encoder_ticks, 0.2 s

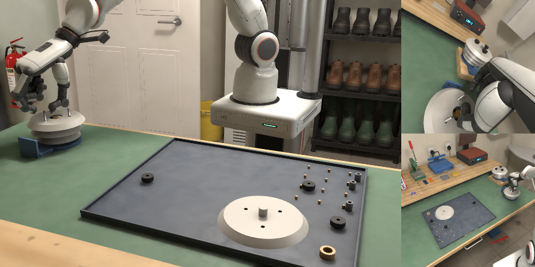R joints 35 22 99 36 24 -61, 669 -334 919, 12 -4 -99, 96 -25 13, 15, tips 25 41 155, 24 93 157, 8 61 105, -14 57 93, -31 56 85. Torso joints 440. Base. Camera 1359 528 1263, -81 -46 -36, -50 87 0
2446,2302,3177,2454,2322,1356,15,25,41,155,24,93,157,8,61,105,-14,57,93,-31,56,85,440,0,0,2048

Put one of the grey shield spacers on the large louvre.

2441,2263,3157,2353,2377,1435,15,24,41,155,24,92,156,8,61,105,-14,58,93,-30,56,84,440,0,0,2048
